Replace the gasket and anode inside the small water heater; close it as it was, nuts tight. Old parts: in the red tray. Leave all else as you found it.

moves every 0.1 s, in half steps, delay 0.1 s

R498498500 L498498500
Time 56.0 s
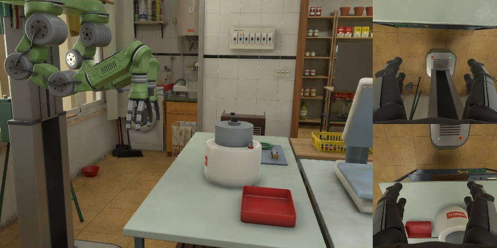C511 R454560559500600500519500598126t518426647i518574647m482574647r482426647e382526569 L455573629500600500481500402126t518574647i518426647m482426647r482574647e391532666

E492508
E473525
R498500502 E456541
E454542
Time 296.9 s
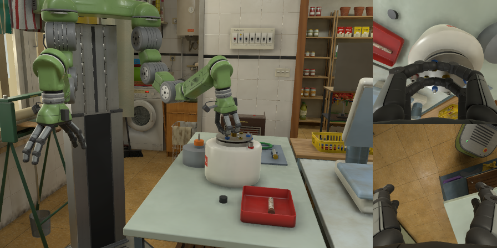C511 R403568486500600499549501587126t519414639i518586640m482586639r482414639e384531557 L539571563518598507463500593000t518509629i518495628m482494631r482506631e484537616

L505500506r500496498
Lt500498499i500502499m500505496r500494496
Lt500497498i500504498m500507495r500493495
Lm500506496
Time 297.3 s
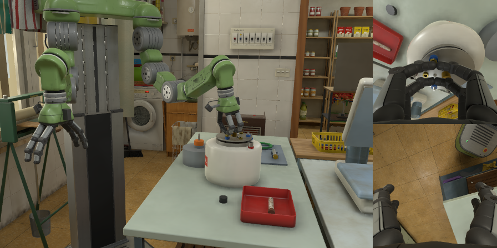C511 R404568486499600499549501587126t519414639i518586640m482586639r482414639e384531557 L540571563518598507463500593000t518508630i518495629m482494630r482506631e484537616

Lt500501500i500499500m500500498r500499498
Lt500506501i500491502m500491500r500508500
Lt500509501i500487502m500486500r500514500
Lt500508501
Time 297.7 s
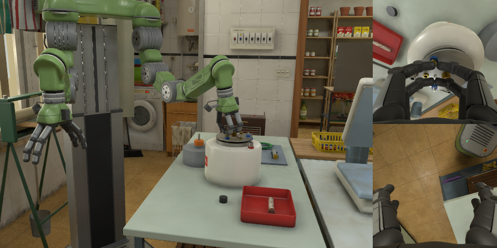C511 R403568486499600499549501587126t519414639i518586640m482586639r482414639e384531557 L539571563518598507464500593008t518513630i518490630m482488630r482512630e484537616

Li500491501
Li500493501m500497500r500503500
Li500498500
L498494502500502500500m500501500
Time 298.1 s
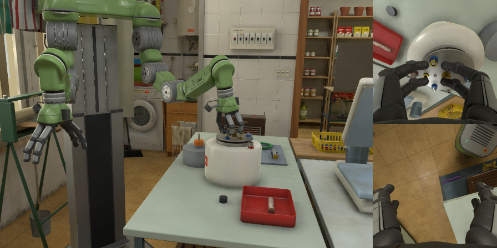C511 R403568486499600499549501587126t519414639i518586640m482586639r482414639e384531557 L539571563518598507464500593021t518518631i518481631m482480630r482519630e484537616

L498484502500516500500i500502500r500499500
L496478502500536500500
L494482505500562500500i500501500m500501500
L492492505500584500500
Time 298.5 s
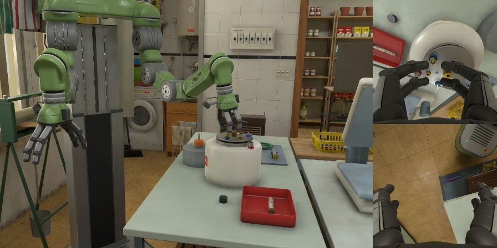C511 R403568486499600499549501587126t519414639i518586640m482586639r482414639e384531557 L539568563519598502489500599020t518518631i518482631m482481630r482519630e483537618

L490496505500598500500
L490496503500606500500
L492496503500610500500
L492496503500612500500
